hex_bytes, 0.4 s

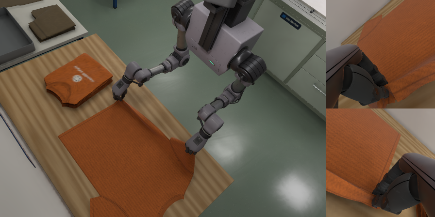R -50 1309 880, 3 100 3, -76 4 -65, 1, tips 14 36 125, 21 50 126, 5 53 126, -11 47 122, -28 48 109. L 338 1227 546, 3 100 2, 76 -4 65, 0, tips 14 -37 125, 21 -50 126, 5 -49 126, -11 -47 122, -28 -48 109. Base. Camera 1362, 14 84 53, 99 -16 0

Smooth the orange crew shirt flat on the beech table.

7FC89779F82B7FE801FFF80080080080080080080080080080080080080080080080360B6DF7D3802800FFF800800800800800800800800800800800800800800800800800800
